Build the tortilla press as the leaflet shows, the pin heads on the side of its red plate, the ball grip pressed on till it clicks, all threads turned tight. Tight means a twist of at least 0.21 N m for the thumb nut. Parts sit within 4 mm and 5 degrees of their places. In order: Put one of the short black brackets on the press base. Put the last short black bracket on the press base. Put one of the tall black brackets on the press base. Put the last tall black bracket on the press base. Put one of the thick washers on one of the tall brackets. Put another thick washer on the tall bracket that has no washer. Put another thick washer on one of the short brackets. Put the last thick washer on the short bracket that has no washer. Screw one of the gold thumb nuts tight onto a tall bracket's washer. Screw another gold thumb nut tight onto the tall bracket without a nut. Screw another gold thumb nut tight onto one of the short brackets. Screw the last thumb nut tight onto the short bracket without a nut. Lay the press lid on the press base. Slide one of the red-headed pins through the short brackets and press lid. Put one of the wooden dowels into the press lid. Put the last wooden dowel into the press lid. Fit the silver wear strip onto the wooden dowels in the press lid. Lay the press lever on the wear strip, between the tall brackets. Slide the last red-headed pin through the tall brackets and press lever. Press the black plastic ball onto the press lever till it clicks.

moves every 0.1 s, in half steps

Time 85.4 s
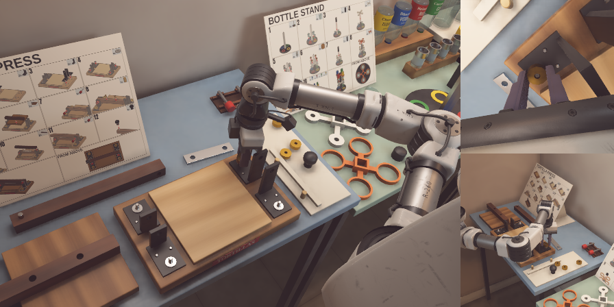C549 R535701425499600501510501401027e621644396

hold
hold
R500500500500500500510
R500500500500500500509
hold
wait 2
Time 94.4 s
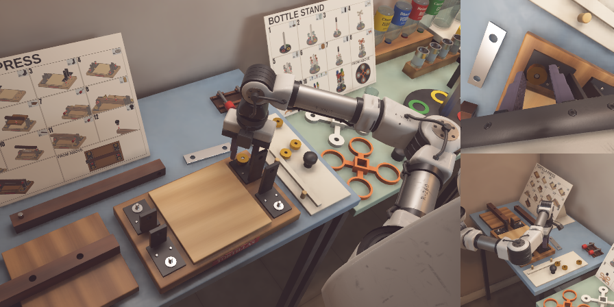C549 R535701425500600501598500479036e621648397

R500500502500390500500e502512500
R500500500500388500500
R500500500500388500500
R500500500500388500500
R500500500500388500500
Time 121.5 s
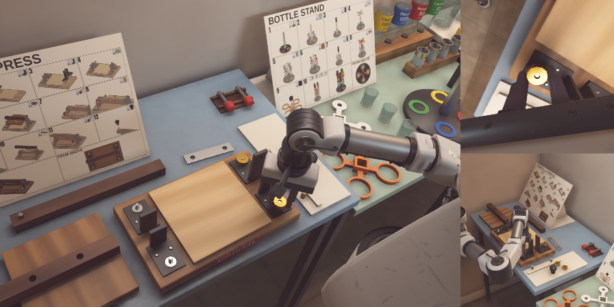C549 R556701395500600501406500533029e644651379

R500500500500614500500
R500500500500614500500
R500500500500614502500
R500500500500612502500
R500500500500612500500
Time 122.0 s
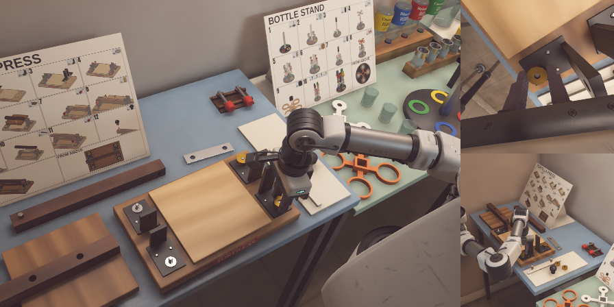C549 R556701395500600501484499599029e645647378

R500500500500614500500
R500500500500614500500
R500500500500614500500
R500500500500614500500
R500500500500614500500e498482498
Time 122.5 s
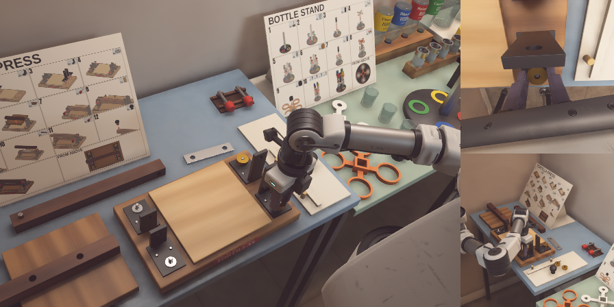C549 R555701395500600501579499561029e644640377

R500500500500614500500
R500500500500614500500
R500500500500614500500
R500500500500614500500
R500500500500614500500
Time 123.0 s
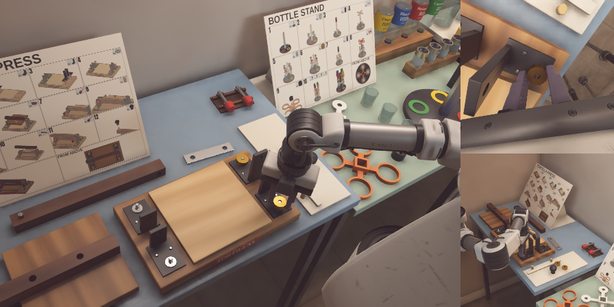C549 R555701395500600501591500459029e644634376

R500500500500614500500
R500500500500612500500e498476494
R500500500500604500500
R500500500500566500500
R500500500500524500500
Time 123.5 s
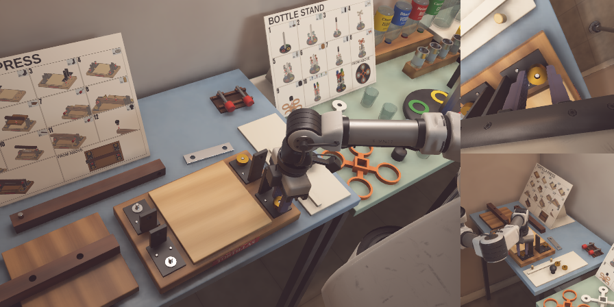C549 R555701395500600501525501403029e642627375

hold
hold
R500500500500500500510
R500500500500500500507
hold
hold
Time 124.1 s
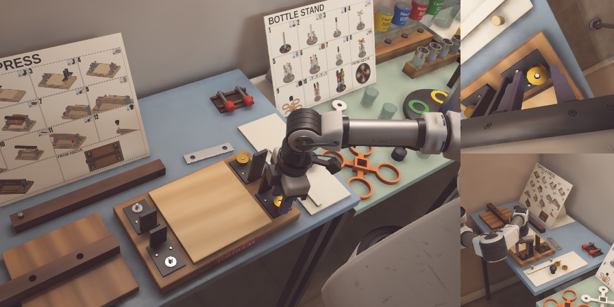C549 R555701395500600501520501402039e642627375

R500500500500492500500
R500500500500452500500
R500500500500412500500
R500500500500394500500e506532506
R498500500500388500500
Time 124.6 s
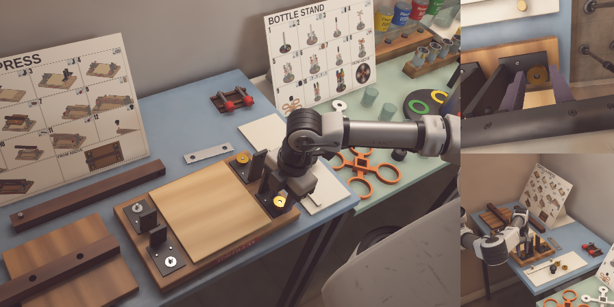C549 R555701395500600501569500428036e643631376

R500500502500388500500
R500500502500388500500
R500500500500388500500
R500500500500390500500e502530506
R500500500500390500500
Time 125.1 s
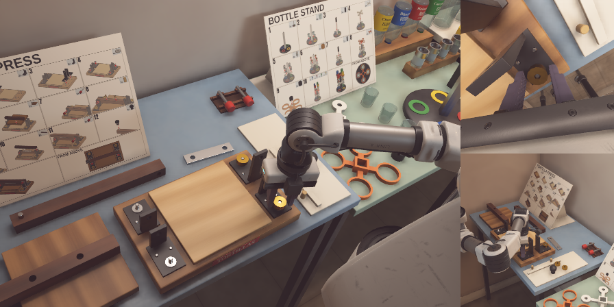C549 R555701395500600501597500525036e644639377

R500500500500388500500
R500500498500388500500
R500500500500388500500
R500500500500388500500
R500500500500390500500e500528504
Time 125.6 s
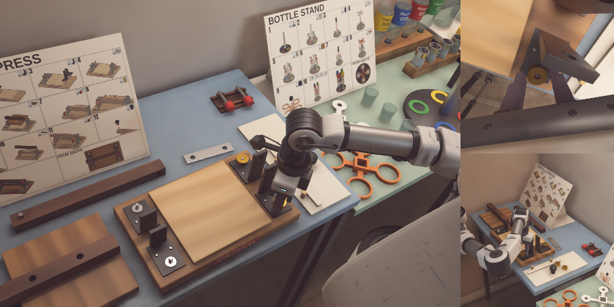C549 R555701395500600501526499597036e644644378

R500500500500390500500
R500500500500388500500
R500500500500388500500
R500500500500388500500
R500500500500390500500
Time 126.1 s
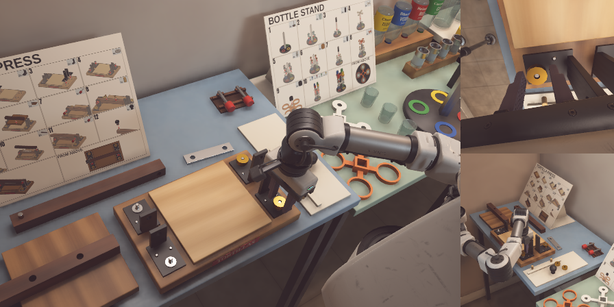C549 R555701395500600501429499570036e644650379

R500500500500390500500
R500500500500388500500e500524502
R500500500500388500500
R500502500500388498500
R500500500500388498500
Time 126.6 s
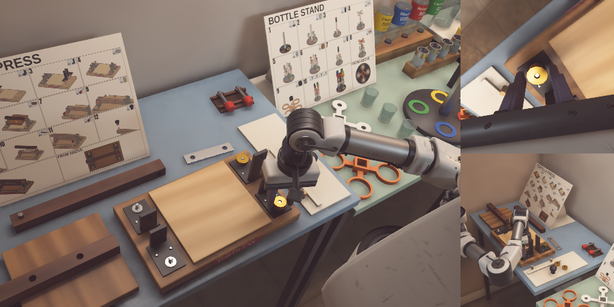C549 R556701395500600501404500472036e644655379

R500500500500390500500
R500500500500398500500
R500500500500436500500
R500500500500476500500
hold
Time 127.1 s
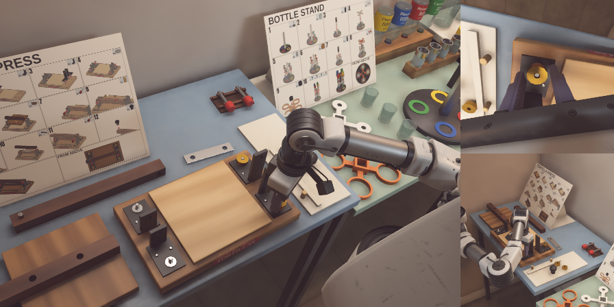C549 R556701395500600501445501416036e644656379

hold
R500500500500502500485
hold
hold
hold
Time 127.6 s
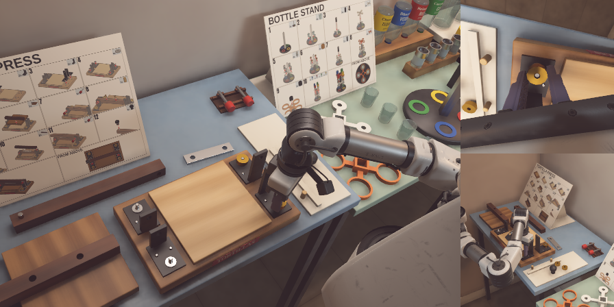C549 R556701395500600501445501417029e644656379

R500500500500508500500
R500500500500546500500
R500500500500588500500e500496500
R500500500500608500490
R500500500500612500500
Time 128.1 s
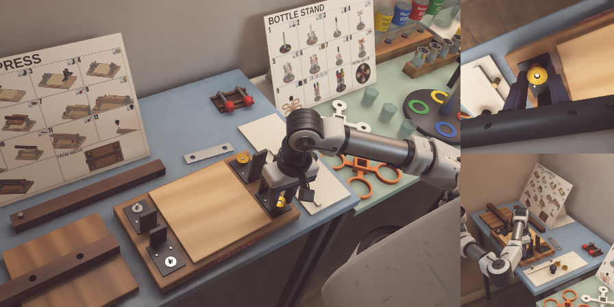C549 R556701395500600501405501468029e644655379

R500500500500612500500
R500500500500612500500
R500500500500612500500
R500500500500610500500
R500500500500610500500
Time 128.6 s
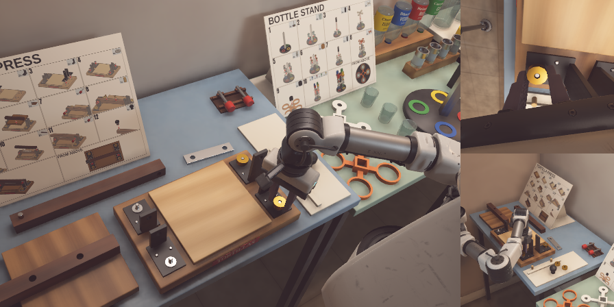C549 R556701395500600501425500566029e644650379

R500500500500612500500e502488498
R500500500500612500500
R500500500500612500500
R500500500500612500500
R500500500500612500500
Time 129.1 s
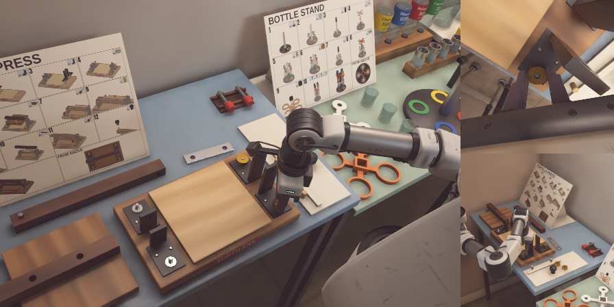C549 R556701395500600501522499598029e644646378

R500500500500612500500
R500500500500612500500e498486498
R500500500500612500500
R500500500500610500500
R500500500500610500500
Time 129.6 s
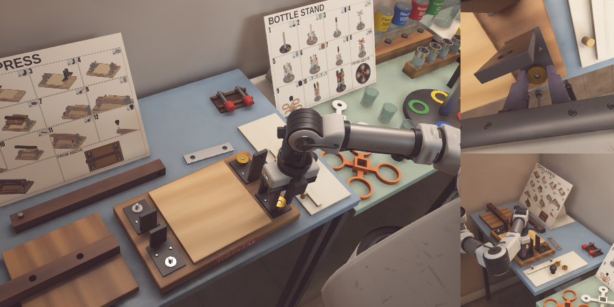C549 R555701395500600501596500530029e644640377

R500502500500612500500
R500502500500612500500
R500502500500612500500e494480498
R500502500500612500500
R500500500500612500500
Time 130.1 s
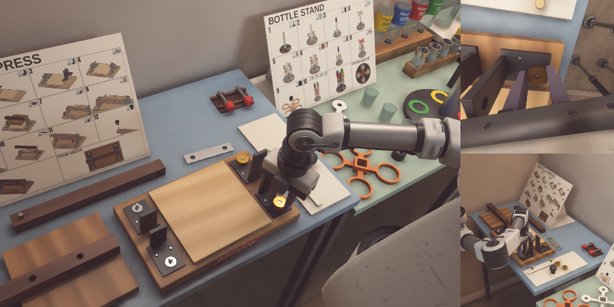C549 R555701395500600501572501431029e644633376

R500500500500612500500
R500500500500604500500
R500500500500564500500
R500500500500522500500
hold
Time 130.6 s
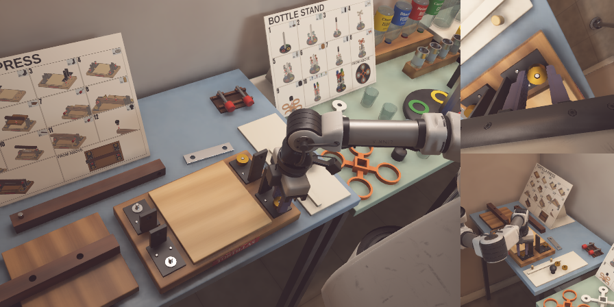C549 R555701395500600501520501402029e642627375

hold
R500500500500500500510
R500500500500500500507
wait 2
R500500500500492500500
R500500500500452500500e504520504
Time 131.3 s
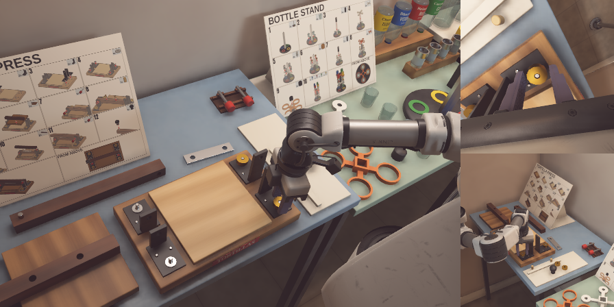C549 R555701395500600501522501403036e642628375

R500500500500412500500
R500502502500392500500
R500500502500388500500
R500500500500388500500
R500500500502390500500e504528504
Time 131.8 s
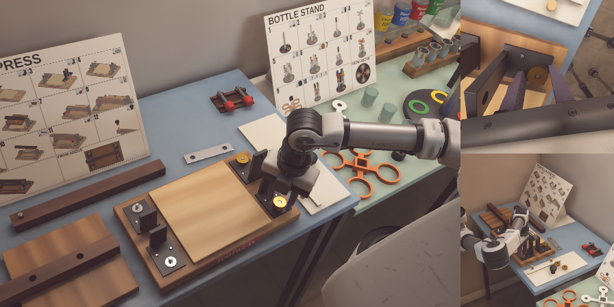C549 R555701395500600501593500462036e644635376

R500500500502390500500
R500500500500388500500
R500500500500388500500
R500500500500388500500e502526504
R500500500500388500500
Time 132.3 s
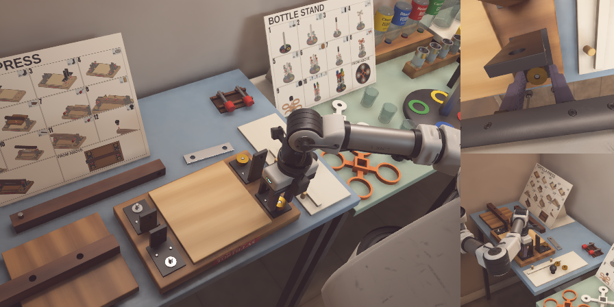C549 R555701395500600501578500562036e645642377

R500500500500390500500
R500500500500390500500
R500500500500388500500
R500500500500388500500e498522504
R500500500502390500500
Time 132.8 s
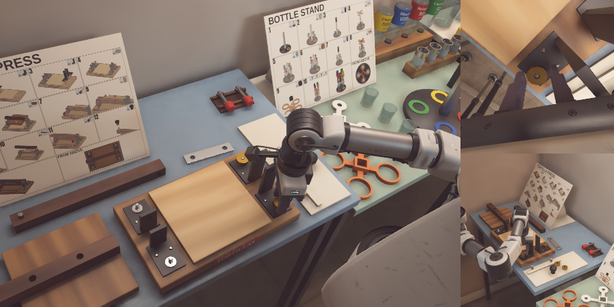C549 R555701395500600501484499599036e644647378

R500500500500390500500
R500502500500388500500
R500502500500388500500
R500500500500388500500e500520502
R500500500500388500500
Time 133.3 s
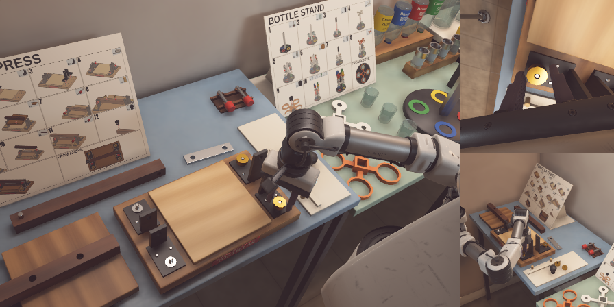C549 R556702395500600501411499545036e644652379

R500500500500390500500
R500500500500390498500
R500500500500388500500e498516502
R500500500500388500500
R500500500502396500500
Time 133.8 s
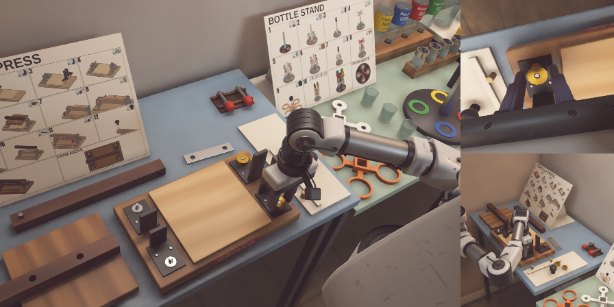C549 R556701395500600501423500436036e644656379

R500500500500436500500
R500500500500478500500
R500500500
hold
R500500500500500500485
hold
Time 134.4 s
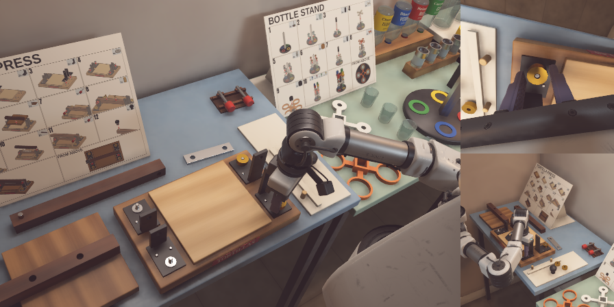C549 R556702395500600501445501417036e644656379

hold
hold
hold
hold
R500500500500508500500
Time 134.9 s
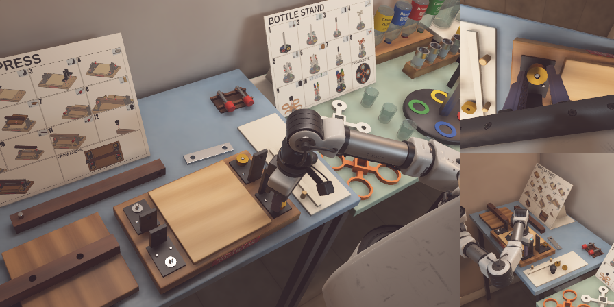C549 R556702395500600501444501417029e644656379

R500500500500548500500e500500500
R500500500500590500500
R500500500500608500500
R500500500500610500500
R500500500500610500500
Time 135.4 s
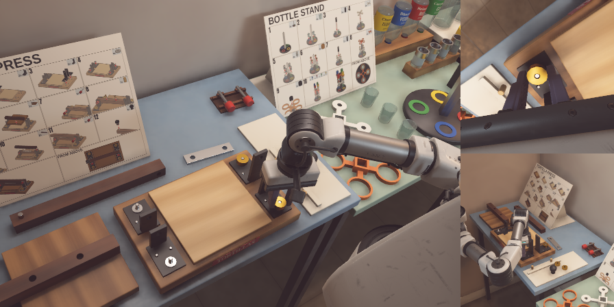C549 R556702395500600501402500478029e644654379

R500500500500612500500
R500500500500612500500
R500500500500612500500
R500500500500612500500
R500500500500612500500
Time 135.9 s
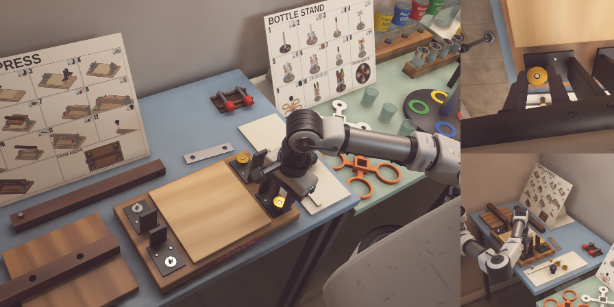C549 R556702395500600501442499581029e644650379

R500500500500610500500
R500500500500610500500
R500500500500612502500
R500500500500612502500e504490494
R500500500500612500500
